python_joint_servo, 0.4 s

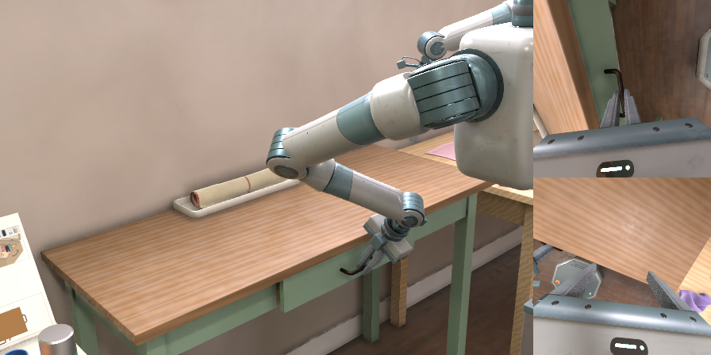R joints 112 58 -123 118 89 -69 43, 541 -339 1078, 8 0 -100, 25 -97 2, 119. L joints 67 7 -132 112 20 -85 43, 451 14 781, 56 0 -83, -83 0 -56, 11. Torso joints 845. Base. Camera -589 1182 1622, 73 -59 -34, -64 -77 -4
right.servo_j([1.954, 1.007, -2.145, 2.061, 1.561, -1.212, 0.755])
right.gripper.move(0.119)
left.servo_j([1.161, 0.115, -2.309, 1.958, 0.341, -1.486, 0.756])
left.gripper.move(0.011)
torso.move(0.845)
base.move(0.000, 0.000, 0.000)

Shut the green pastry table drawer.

right.servo_j([1.952, 1.006, -2.145, 2.060, 1.561, -1.212, 0.755])
left.servo_j([1.155, 0.125, -2.297, 1.937, 0.315, -1.482, 0.718])
left.gripper.move(0.000)
